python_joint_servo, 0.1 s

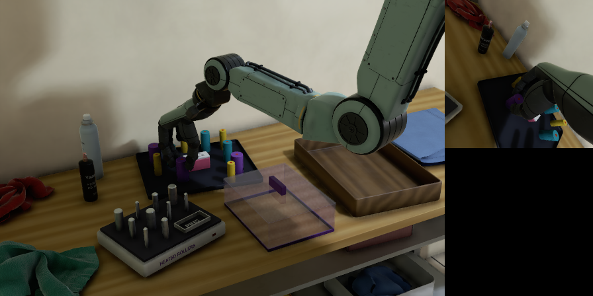R joints -10 10 88 5 -62 -8, 635 136 53, 0 0 -100, 95 30 0, 22, tips 19 33 149, 31 73 150, 8 74 150, -13 48 80. Torso joints 646. Base. Camera -453 753 691, 75 -50 -44, -57 -82 -3
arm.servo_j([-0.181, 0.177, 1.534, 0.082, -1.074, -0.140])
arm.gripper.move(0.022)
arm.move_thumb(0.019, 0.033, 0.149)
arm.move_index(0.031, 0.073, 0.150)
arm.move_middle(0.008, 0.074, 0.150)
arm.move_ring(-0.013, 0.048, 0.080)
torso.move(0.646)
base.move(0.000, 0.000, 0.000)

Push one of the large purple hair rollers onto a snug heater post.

arm.servo_j([-0.181, 0.177, 1.537, 0.082, -1.077, -0.139])
arm.gripper.move(0.007)
arm.move_thumb(0.020, 0.043, 0.146)
arm.move_index(0.030, 0.069, 0.149)
arm.move_middle(0.008, 0.070, 0.148)
arm.move_ring(-0.013, 0.048, 0.078)
